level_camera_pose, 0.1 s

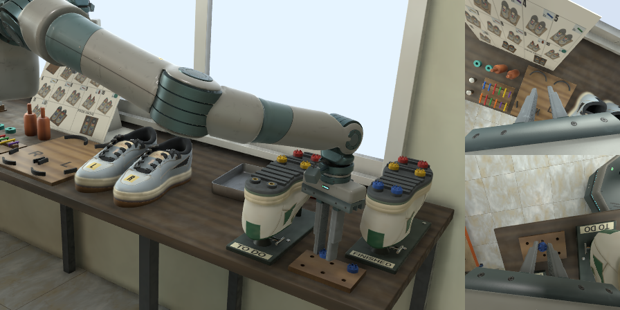R 228 573 1041, 0 100 0, -64 0 77, 23. L -478 377 1819, 0 100 -1, 100 0 -4, 28. Base. Camera 637, 2 33 94, 100 -6 0
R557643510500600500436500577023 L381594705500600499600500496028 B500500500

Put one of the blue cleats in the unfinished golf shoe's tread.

R557628510499600500412499547000 L380594705
